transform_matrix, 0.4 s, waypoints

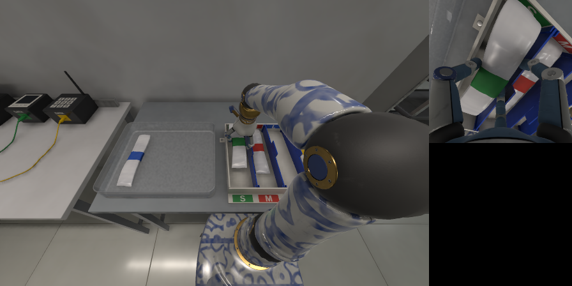R 427 34 75, 16 0 -99, 4 -100 1, 69, tips 0 -45 147, 37 24 147, -32 20 146. Base. Head 0 52. Camera 16 151 568, 62 0 -78, 0 -100 0
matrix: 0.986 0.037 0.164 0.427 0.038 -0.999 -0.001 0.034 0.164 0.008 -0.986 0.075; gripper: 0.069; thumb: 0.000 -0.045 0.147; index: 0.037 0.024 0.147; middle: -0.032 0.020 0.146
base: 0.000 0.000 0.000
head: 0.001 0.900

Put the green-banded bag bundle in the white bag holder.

matrix: 0.986 0.038 0.165 0.427 0.038 -0.999 -0.001 0.035 0.164 0.007 -0.986 0.070; gripper: 0.065; thumb: 0.000 -0.042 0.147; index: 0.036 0.021 0.146; middle: -0.033 0.020 0.146
head: -0.002 0.898
